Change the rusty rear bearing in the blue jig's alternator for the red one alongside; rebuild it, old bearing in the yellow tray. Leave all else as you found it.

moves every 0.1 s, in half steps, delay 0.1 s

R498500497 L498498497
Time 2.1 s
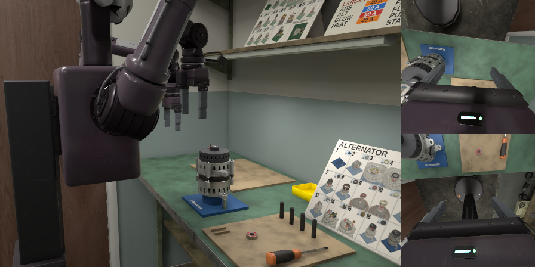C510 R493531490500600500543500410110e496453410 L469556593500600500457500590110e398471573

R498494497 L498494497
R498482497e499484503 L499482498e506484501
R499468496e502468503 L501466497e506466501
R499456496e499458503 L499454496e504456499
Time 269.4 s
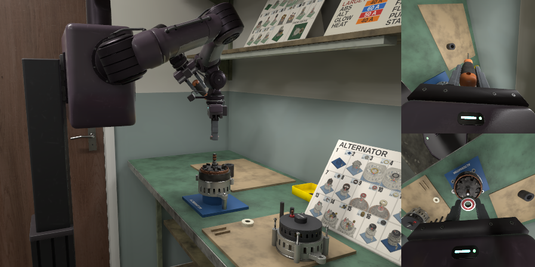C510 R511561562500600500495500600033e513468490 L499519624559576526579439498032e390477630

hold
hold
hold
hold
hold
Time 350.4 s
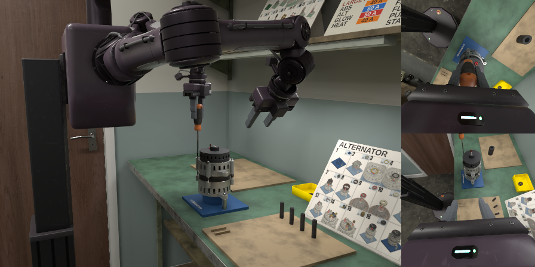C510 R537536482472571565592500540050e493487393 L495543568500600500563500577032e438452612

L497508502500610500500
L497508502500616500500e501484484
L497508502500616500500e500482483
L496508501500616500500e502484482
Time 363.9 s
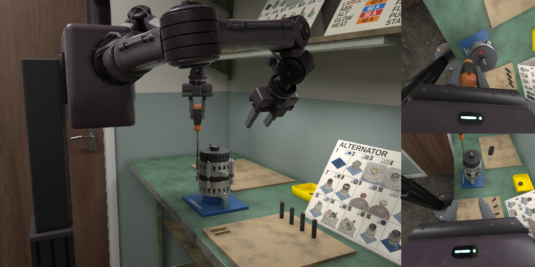C510 R537536482472571565592500540050e493487393 L496543568500600500599500488032e437447608

L496508501500544500500
L496508501500552500500
L496508501500552500500
L497508502500552500500e500492490
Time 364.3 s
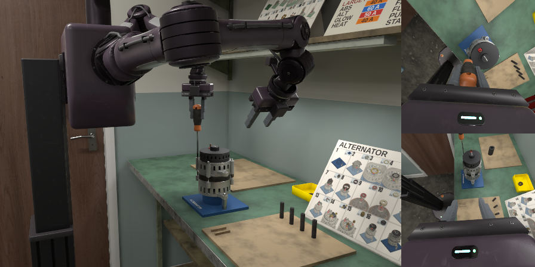C510 R537536482472571565592500540050e493487393 L496543568500600500593500463032e437446607

L497508502500552500500e500490490
L495508503500552500500e502494492
L497508502500552500500e503494493
L497508502500538500500e505496494
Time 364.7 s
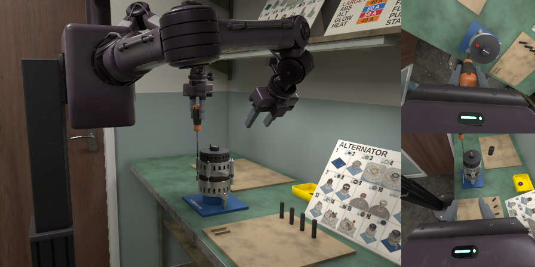C510 R537536482472571565592500540050e493487393 L496543568500600500575500434032e436444606

L497508502500524500500
L495508503500520500500
L494508502500518500500e506510505
L496508501500518500500e508514509
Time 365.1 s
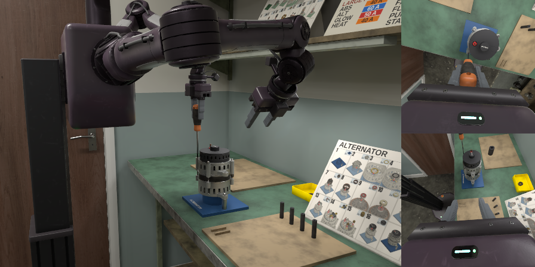C510 R537536482472571565592500540050e493487393 L496543568500600500556500417032e436442605

L497508502500520500500e510512508
L497508502500532500500
L497508502500546500500
L497508502500550500500
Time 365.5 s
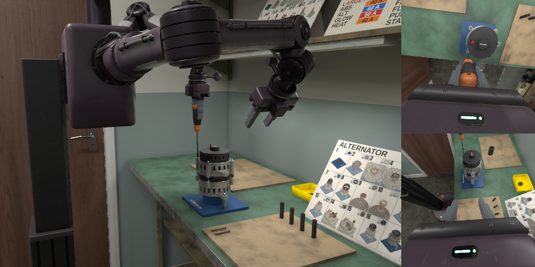C510 R537536482472571565592500540050e493486393 L496543568500600500543500410032e436444606

L497508502500552500500
L495508503500554500500e507508503
L495508503500552500500e506512505
L495508503500552500500
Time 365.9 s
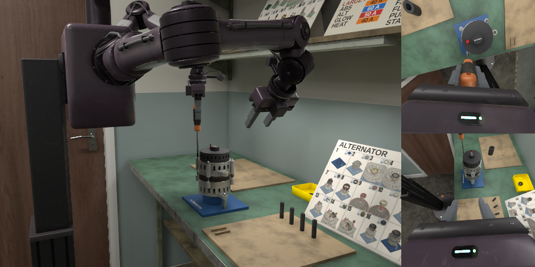C510 R537536482472571565592500540050e493487393 L496543568500600500501500400032e436443605

L497508502500552500500
L497508502500554500500
L497508502500552500500e511510505
L497508502500538500500e511514509
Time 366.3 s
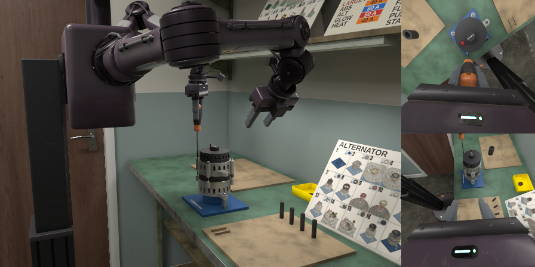C510 R537536482472571565592500540050e493487393 L496543568500600500464500407032e436443605

L497508502500526500500
L495508503500520500500
L495508503500518500500
L497508502500518500500
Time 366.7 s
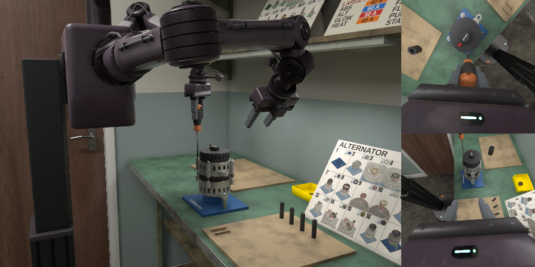C510 R537536482472571565592500540050e493487393 L496543568500600500444500417032e436444606

L497508502500520500500
L497508502502520499500
L497508502502518499500
L497508502500518500500
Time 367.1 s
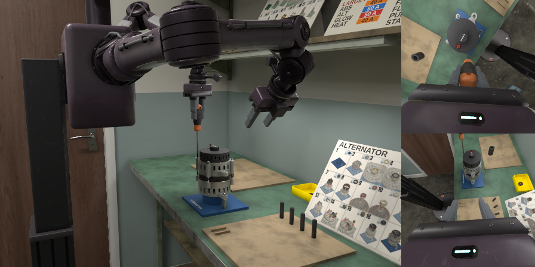C510 R537536482472571565592500540050e493487393 L496543568500600500433500425032e436443606

L497508502500518500500
L495508503500518500500
L495508503500522500500
L497508502500534500500e508510504
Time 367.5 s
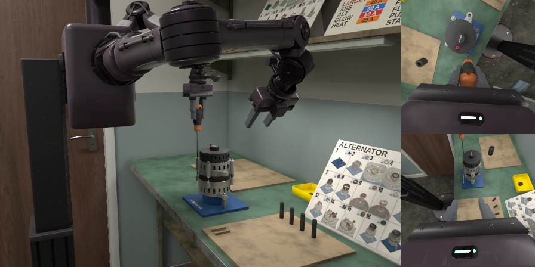C510 R537536482472571565592500540050e493487393 L496543568500600500426500433032e436443605

L497508502502546499500e511512505
L497508502500552500500e507504500
L497508502500552500500
L497508502500554500500
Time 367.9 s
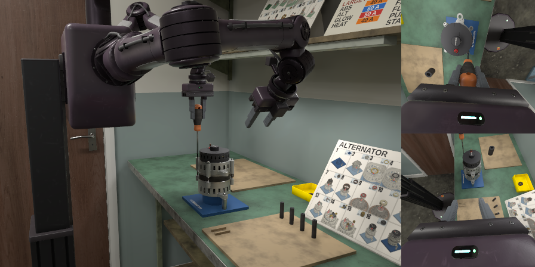C510 R537536482472571565592500540050e493487393 L496543568500600500408500460032e436444606

L497508502502554499500e506504498
L497508502502554499500e507510507
L497508502500552500500
L498508504500540500500
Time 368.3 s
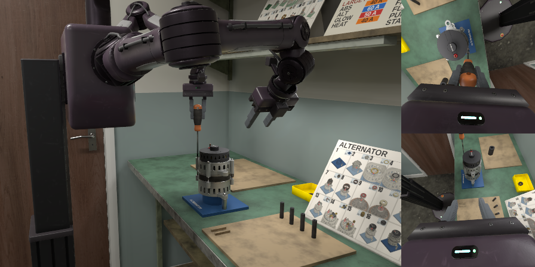C510 R537536482472571565592500540050e493487393 L496543568500600500400500498032e436444605

L495508503499526498500
L497508502501520497500
L497508502502520499500
L497508502500520500500
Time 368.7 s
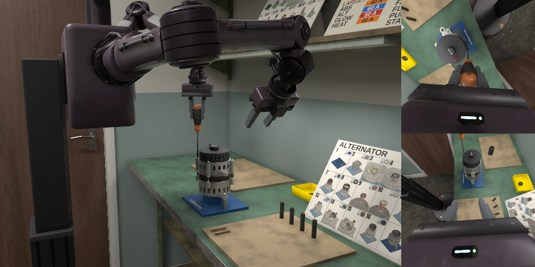C510 R537536482472571565592500540050e493487394 L495543568500600500402500519032e436443605

L497508502500520500500
L497508502500520500500
L497500502500496500500
hold
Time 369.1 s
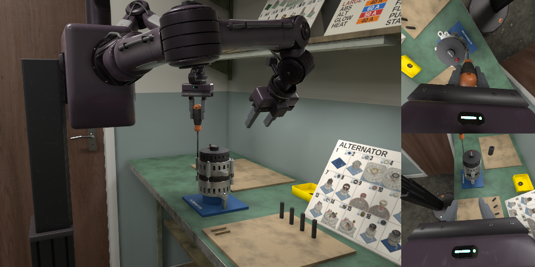C510 R537536482472571565592500540050e493487394 L496543568500600500405500530032e436443605

hold
hold
hold
L496494501502494499500
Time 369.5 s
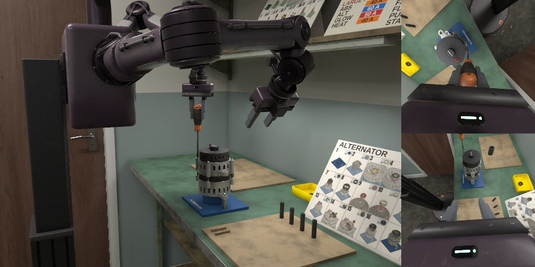C510 R537536482472571565592500540050e493487393 L496543568500600499404500527032e436443605

L496488501502486499500
L497486502502474499500
L496488501500462500500
L496488501500442500500
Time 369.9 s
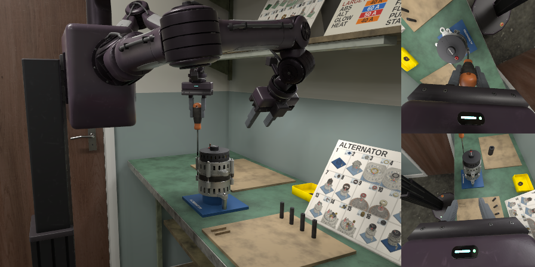C510 R537536482472571565592500540050e493487393 L495542568500600500402500520032e435443605

L497486502499424498500
L497488507499408498500e501510509
L499490513500398500500e503510508
L504490519500394500500e503516512
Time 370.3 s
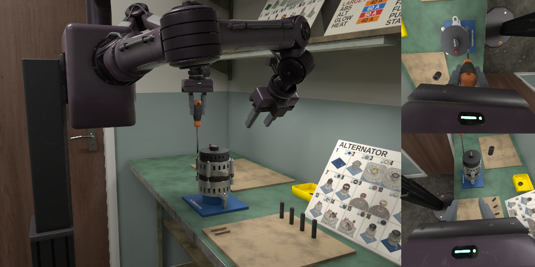C510 R537536482472571565592500540050e493487393 L495539568500600500404500471032e434445608

L508492529499392498500e503518515
L516494538500392500500e506518513
L525492541500392500500e513518508
L537492540502392499500e523516501
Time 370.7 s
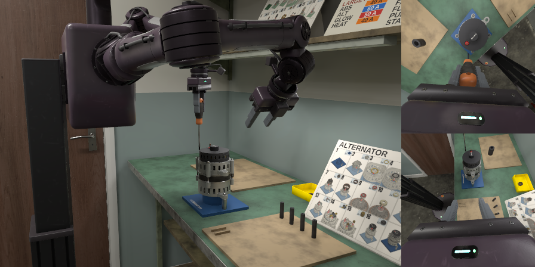C510 R537536482472571565592500540050e493487393 L498537574500600500464500407032e434448611

L548494535502392499500e532510490
L560496524500394500500e542502473
L568496511502392499500e554506466
L570496493502392499500e560506457
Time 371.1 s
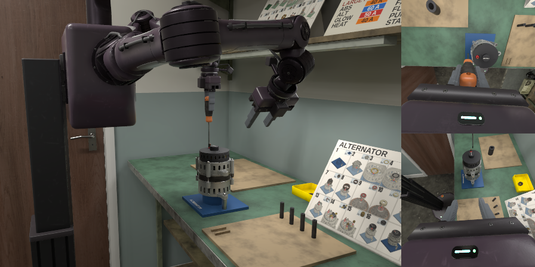C510 R537536482472571565592500540050e493487393 L509536582500600500544500410032e441450609

L569498477501392497500e563508450
L561498461501392497500e560510447
L547500448499392498500e553510447
L531502440499392498500e543506449
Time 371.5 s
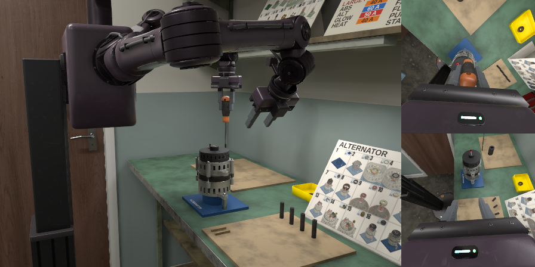C510 R537536482472571565592500540050e493487393 L525536577500600501596500472032e453452599

L516502438499394498500e534506457
L502502443499392498500e526508470
L493504451500390500500e519506478
L487506460500392500500e511498480
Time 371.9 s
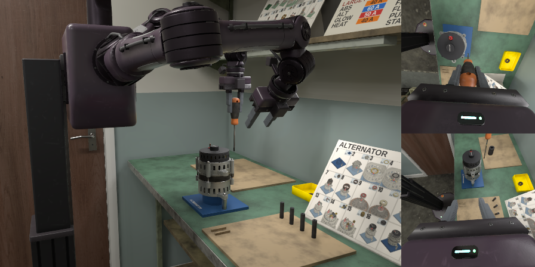C510 R537536482472571565592500540050e493487393 L530537565500600500591500541032e460453591

L486506469499392498500e506496484
L486506480499392498500e505504494
L488504489500400500500e511516502
L492502496498436501500e511516502
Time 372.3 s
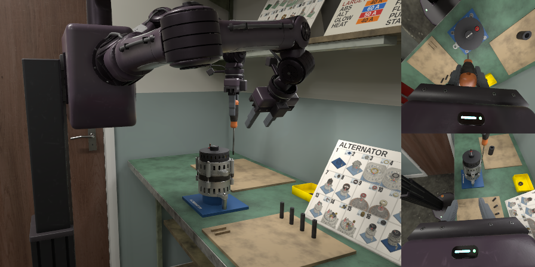C510 R537536482472571565592500540050e493487393 L528538556501600501522499598032e461452589

hold
hold
hold
hold
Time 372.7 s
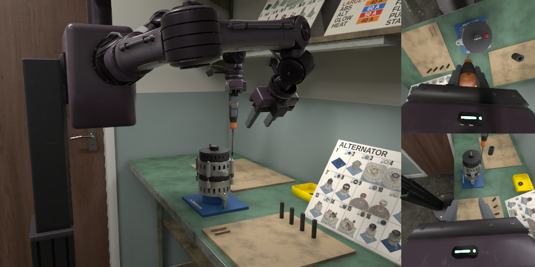C510 R537536482472571565592500540050e493487393 L528539556500600500494500600032e461454590

hold
hold
hold
L497500502500498500500
hold
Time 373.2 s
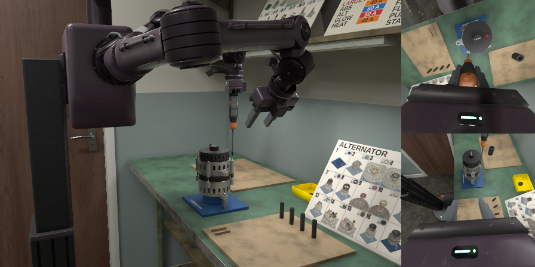C510 R537536482472571565592500540050e493487393 L528539555500600500494500600032e461454590

L496498501
hold
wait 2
L496502501499480498500
L496506501499462498500e502500496
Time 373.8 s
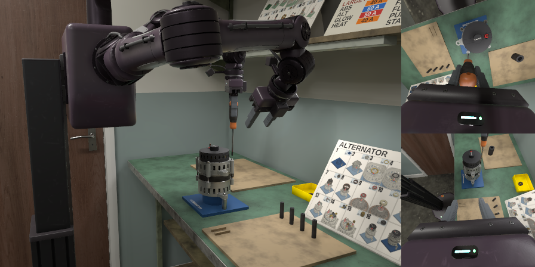C510 R537536482472571565592500540050e493487393 L528539555500600500491500600032e461454590

L494510502500454500500
L496510501500456500500
L496510501500474500500
L497508502502500499500
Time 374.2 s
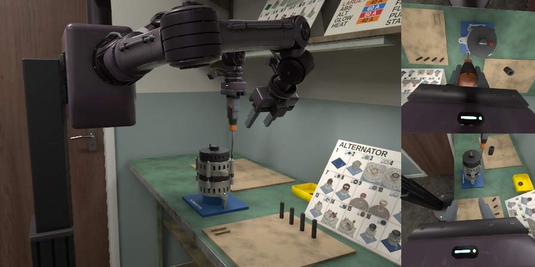C510 R537536482472571565592500540050e493487393 L527541555500600500460500592032e462455590

L497506502500548500500e499490488
L495504503500592500500
L494504502500612500500
L493504500502616499500
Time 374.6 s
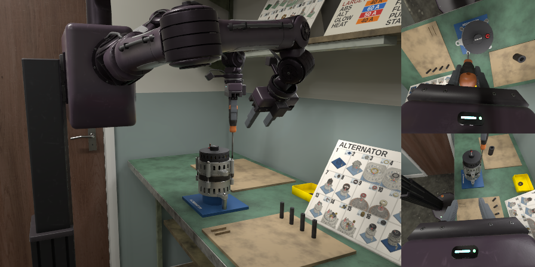C510 R537536482472571565592500540050e493487393 L527542556501600500504500600032e461454590

L494504499501616502500
L497506499501618502500
L497506499501618502500e497478468
L496506501500618500500
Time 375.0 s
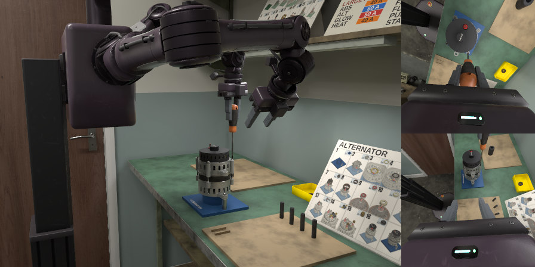C510 R537536482472571565592500540050e493487393 L527542555501600500572499569032e460449586

L497506502500618500500e499490481
L498506504500618500500e504500492
L496506505500616500500e505502497
L493506505500616500500e503504498
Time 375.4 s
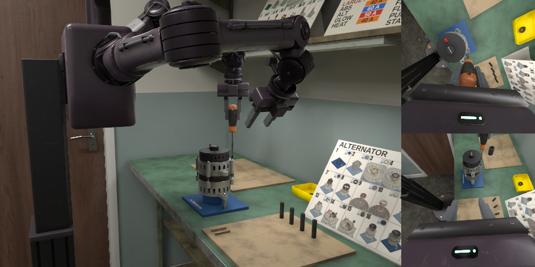C510 R537536482472571565592500540050e493487393 L528542556500600500599500489032e458445582

L494506502502616499500e506506498
L496506501503618501500e507504493
L496506501503618501500e508502490
L496506501502618499500e505504494
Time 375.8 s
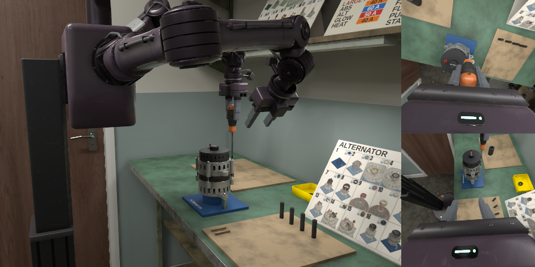C510 R537536482472571565592500540050e493487393 L528542556500600500555500417032e458445582

L494506502500616500500e506506498
L495506503500616500500e508506497
L497506502501618502500e507506495
L497506502501618502500e508506494
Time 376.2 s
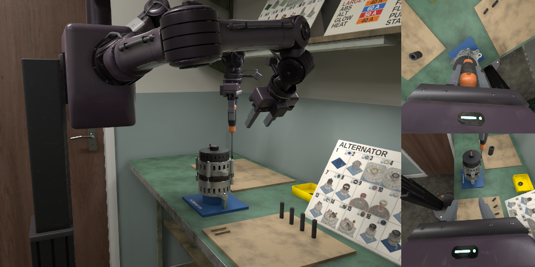C510 R537536482472571565592500540050e493487393 L528542555501600500461500408032e458445582

L494506502500616500500e505504494
L494506502500616500500e505504497
L494506502502618499500e508506497
L497506502500618500500e508506497
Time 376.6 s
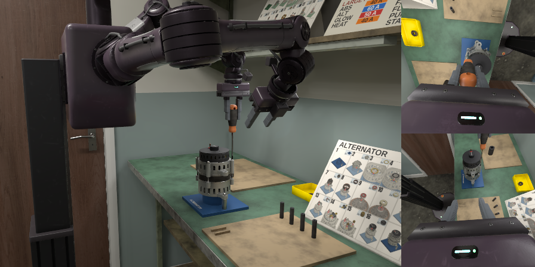C510 R537536482472571565592500540050e493487393 L528542555501600500408500461032e458445582

L497506502501616502500e506502491
L497506502501608502500
L495506503500568500500
L494506502502526499500
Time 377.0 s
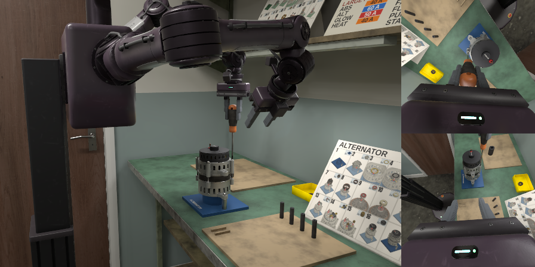C510 R537536482472571565592500540050e493487393 L528542555500600500413500548032e458444580

hold
L497506502
hold
L497496502500496500500
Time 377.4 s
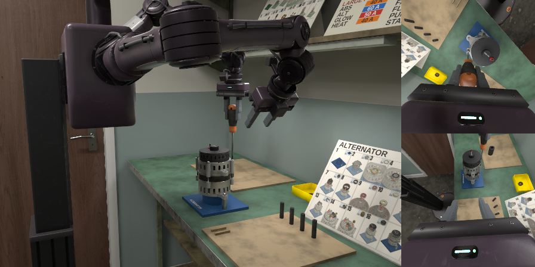C510 R537536482472571565592500540050e493487393 L527542555501600500415501553032e457443580

L497488502500488500500
L497484502500474500500
L496486501500460500500
L496492501500432500500
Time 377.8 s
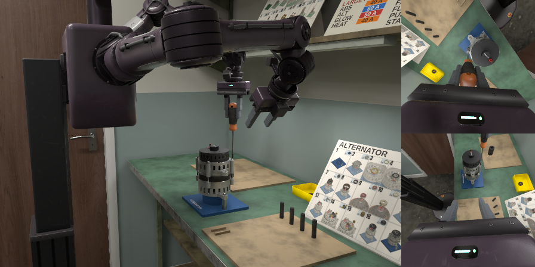C510 R537536482472571565592500540050e493487393 L528540556500600500408500540032e457443580

L496496501500406500500
L497500502500394500500
L498500501499392498500
L496498501499392498500
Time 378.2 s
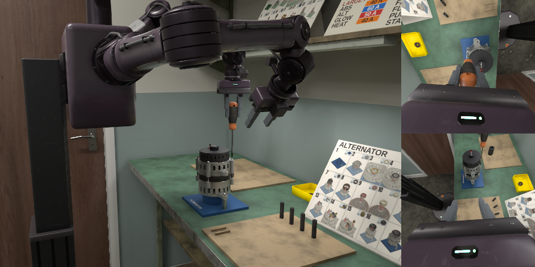C510 R537536482472571565592500540050e493487393 L528540556500600500404500470032e459447584

L496498501500392500500
L496498501500390500500
L496498501500390500500e512520507
L496498501500392500500e506508498
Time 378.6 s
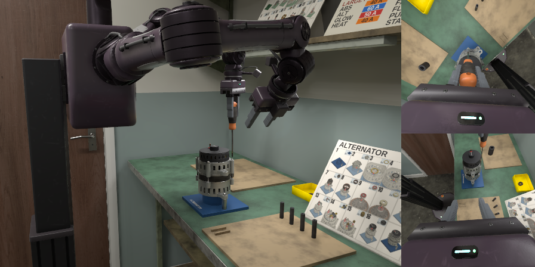C510 R537536482472571565592500540050e493487393 L528540556500600500457500410032e461452589

L496498501500392500500e505504494
L496498501500392500500e505506497
L497498502500392500500e504502495
L497500502500390500500e502496492
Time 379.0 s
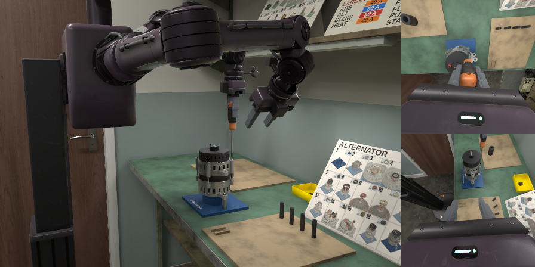C510 R537536482472571565592500540050e493487393 L528540555500600500528500404032e461454589

L496500501502390499500e503500493
L496498501502392499500e504502495
L496498501499392498500e505504497
L496498501499390498500e505504497
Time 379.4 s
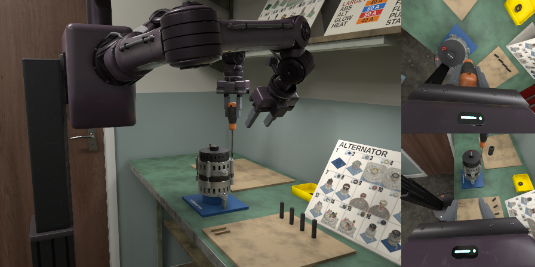C510 R537536482472571565592500540050e493487393 L528540555500600501594500465032e461453589

L496498501500392500500e505502494
L497498502498392501500e505504494
L497500502499390498500e504502495
L496500501500390500500e505504497
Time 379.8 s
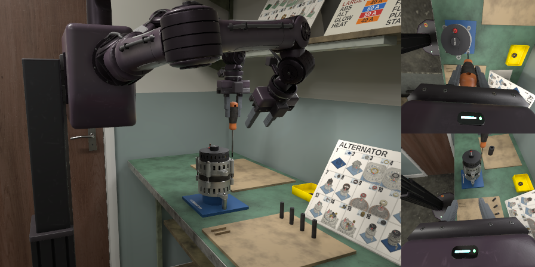C510 R537536482472571565592500540050e493487393 L528540556500600500589500545032e461453589

L496496501500400500500e505502494
L496498501500438500500
L496498501499478498500
hold
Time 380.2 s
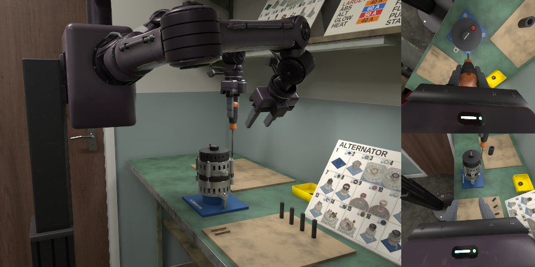C510 R537536482472571565592500540050e493487393 L527540555500600501550499586032e461454589

hold
L496506501500500500500
L496512501
L496514501
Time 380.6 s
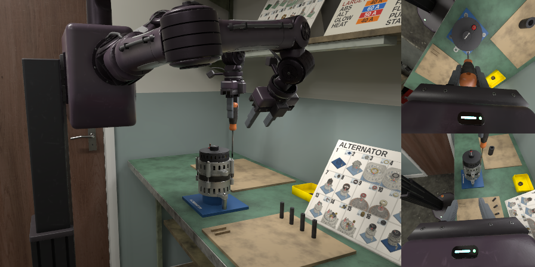C510 R537536482472571565592500540050e493487393 L527541555501600500549500587032e461454590

L496512501500508500500
L494508502500548500500e500490486
L495506503500590500500e497480478
L497506502500610500500
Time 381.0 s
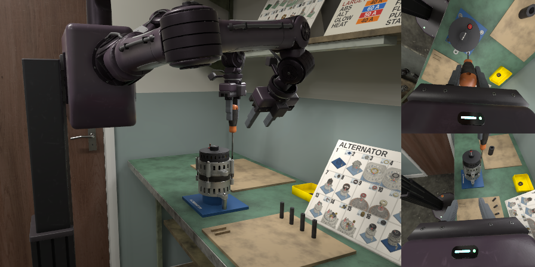C510 R537536482472571565592500540050e493487393 L527542555501600500568500573032e461454589

L497506502501614502500
L496506501501616502500e497476471
L496506501502616499500
L496506501502616499500
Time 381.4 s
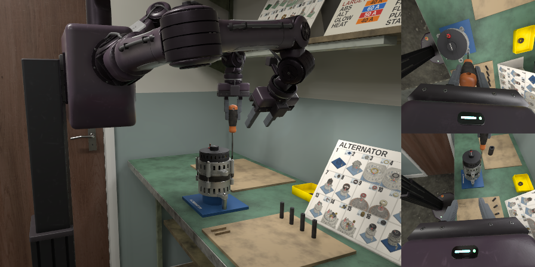C510 R537536482472571565592500540050e493487393 L528542556500600500600500496032e459448585

L497506502500616500500e504496485
L497506502500616500500e505502494
L496506501500616500500e507506495
L496506501500616500500e506508498
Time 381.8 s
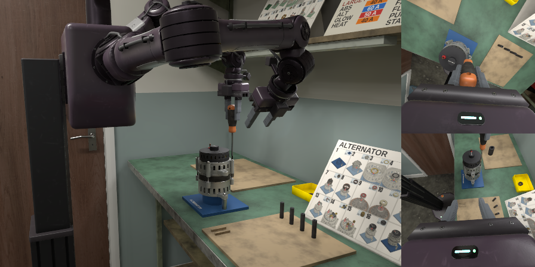C510 R537536482472571565592500540050e493487393 L528542556500600500562500421032e458445582

L496506501500614500500e507508500
L494506502500614500500e505504497
L494506502500616500500e505504497
L497506502500616500500e506506498
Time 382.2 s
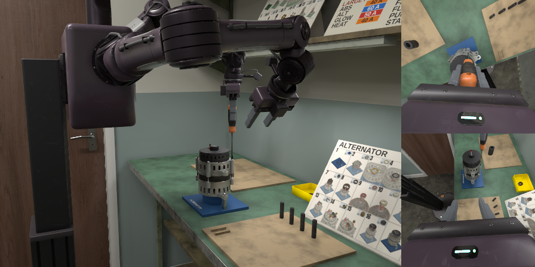C510 R537536482472571565592500540050e493487393 L528542555500600500491500400032e458445582

L497506502500616500500e508506497
L497506502500616500500e507504495
L496506501500616500500e508506497
L496506501500616500500e507506495
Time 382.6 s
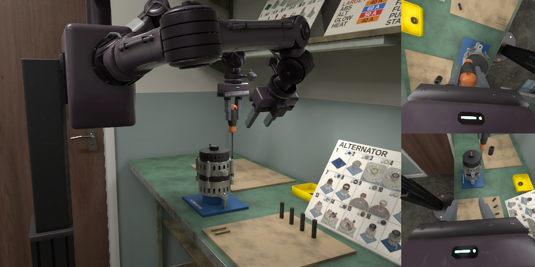C510 R537536482472571565592500540050e493487393 L528542555501600500412500452032e458445582

L497506502500616500500e505504497
L495506503500616500500
L494506502500606500500
L496506501502568499500
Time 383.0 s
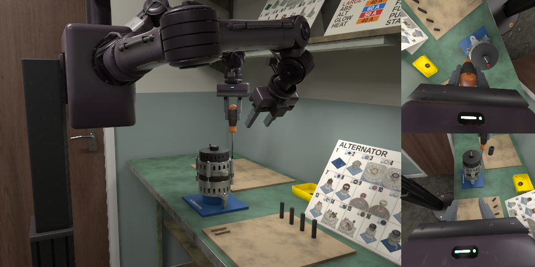C510 R537536482472571565592500540050e493487393 L528542556501600500406501535032e457444581

hold
L497506502501506502500
hold
L495506503500500500500
